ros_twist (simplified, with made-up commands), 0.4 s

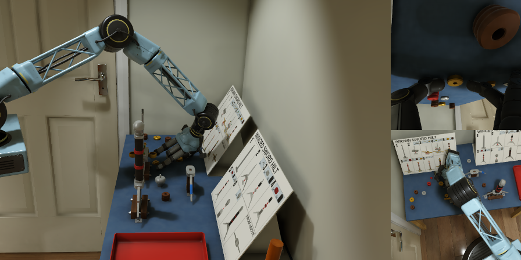R 781 95 9, -20 50 -84, -97 -24 9, 44, tips 0 -35 158, 30 122 160, 0 32 160, -30 125 157. Camera 113 -1361 791, 42 82 -37, 90 -44 4

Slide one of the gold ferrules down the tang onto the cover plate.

twist: {linear: {x: 0.000, y: -0.001, z: -0.005}, angular: {x: -0.01, y: 0.02, z: 0.01}}
gripper: {position: 0.037}
thumb: {thumb_x: 0.000, thumb_y: 0.013, thumb_z: 0.000}
index: {index_x: 0.000, index_y: -0.002, index_z: 0.002}
middle: {middle_x: 0.000, middle_y: -0.008, middle_z: 0.000}
ring: {ring_x: 0.000, ring_y: 0.000, ring_z: 0.000}
